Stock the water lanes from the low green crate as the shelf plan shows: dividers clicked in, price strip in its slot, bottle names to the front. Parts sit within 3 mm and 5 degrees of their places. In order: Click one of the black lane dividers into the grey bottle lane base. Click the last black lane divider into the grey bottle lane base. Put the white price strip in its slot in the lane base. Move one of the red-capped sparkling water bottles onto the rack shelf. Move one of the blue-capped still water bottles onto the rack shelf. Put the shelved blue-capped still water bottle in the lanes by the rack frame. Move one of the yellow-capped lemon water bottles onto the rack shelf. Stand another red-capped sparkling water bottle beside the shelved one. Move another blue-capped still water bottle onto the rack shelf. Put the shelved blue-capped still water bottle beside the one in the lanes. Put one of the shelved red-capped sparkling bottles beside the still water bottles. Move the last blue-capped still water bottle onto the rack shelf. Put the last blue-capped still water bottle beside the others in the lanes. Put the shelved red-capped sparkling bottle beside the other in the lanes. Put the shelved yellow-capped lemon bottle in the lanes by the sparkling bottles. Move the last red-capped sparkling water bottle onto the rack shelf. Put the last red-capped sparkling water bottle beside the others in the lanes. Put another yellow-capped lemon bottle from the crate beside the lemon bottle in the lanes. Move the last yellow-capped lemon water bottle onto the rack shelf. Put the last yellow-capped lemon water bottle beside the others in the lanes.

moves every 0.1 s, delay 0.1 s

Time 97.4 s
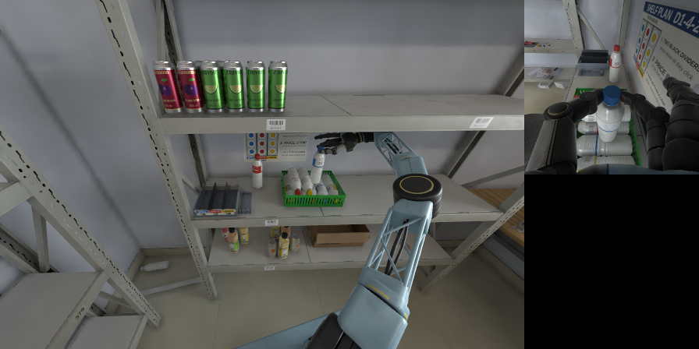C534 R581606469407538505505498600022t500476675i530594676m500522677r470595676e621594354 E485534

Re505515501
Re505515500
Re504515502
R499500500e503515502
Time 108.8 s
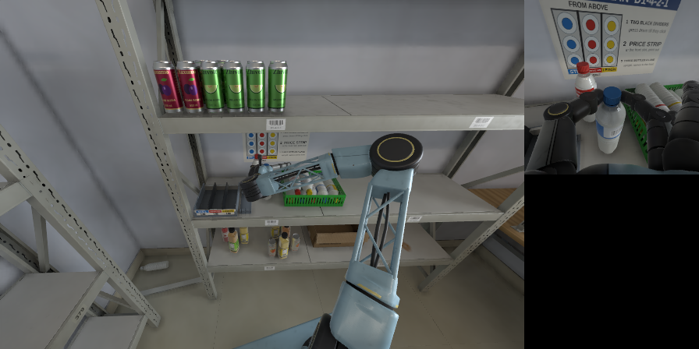C534 R503623450521523595598499479022t500477675i530617663m500522677r470613667e591562357 E485534

Ri500492505
Ri500492505
R500499499i500492505r500499500
R500496499i500492505m500456476
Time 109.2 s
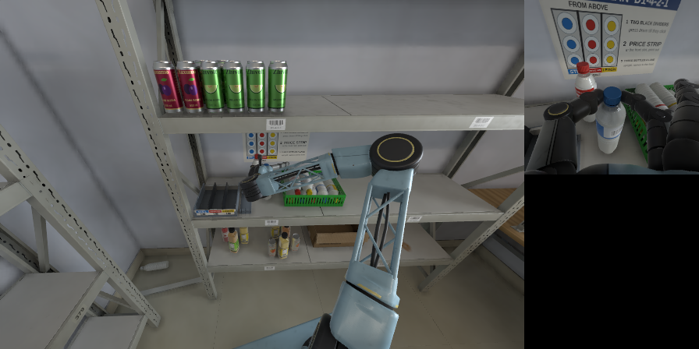C534 R503623450521523595598499478022t500477675i530609669m500522677r470609670e591562357 E485534

R500493500500499500500i500492504
R500488500500498500500r500496502
R501485499500497500500i500496502r500493504
R500481497501495500500i500496502
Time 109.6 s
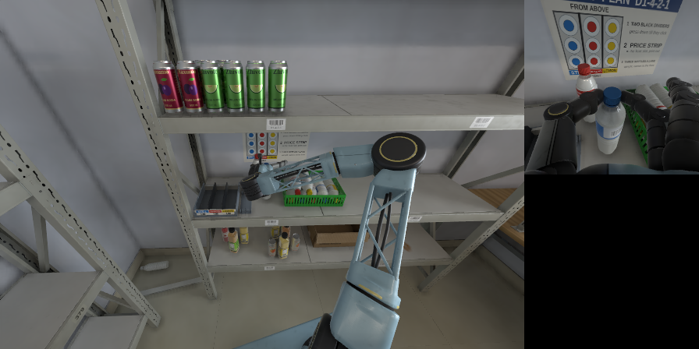C534 R503621450520523595598499480022t500477675i530598675m500522677r470607671e592560355 E485534

R499478496501493500500r500494503
R499477495501491500500e520492480
R498479493501489500500
R497483491501486501500r500497501
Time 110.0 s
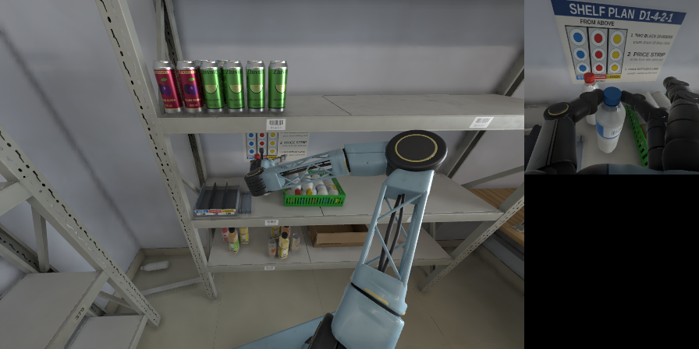C534 R503613449511522597599499489022t500477675i530595676m500522677r470599675e597556348 E485534

R496485488502484501500
R495488485502483501500
R494491484503482501500r500498501
R492494482503481501500
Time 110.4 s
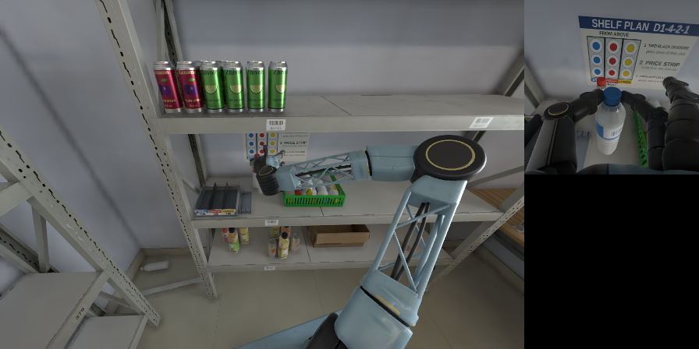C534 R501608445494520598600499506022t500477675i530594677m500522677r470596676e609556338 E485534

R491497481503480501500e538524481
R491498480502480501500e538528482
R490498480502479501500e536530482
R490498479502479501500e533529482
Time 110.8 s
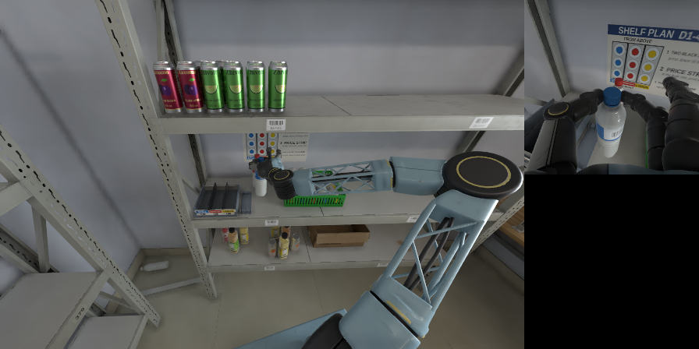C534 R496606436466517593594499535022t500477675i530594677m500522677r470595677e623564330 E485534

R489498479502479502500e530529484
R489499479501479502500e526527486
R488498478501479501500e522524488
R487498477501479501500
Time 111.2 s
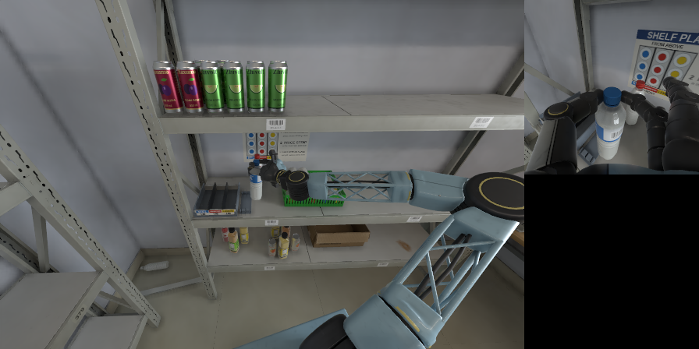C534 R491606428441515580580499559022t500477675i530594677m500522677r470594677e634574323 E485534

R487498476500480501500
R486498476500480501500
R483497475500479500500
R480498476500479500500
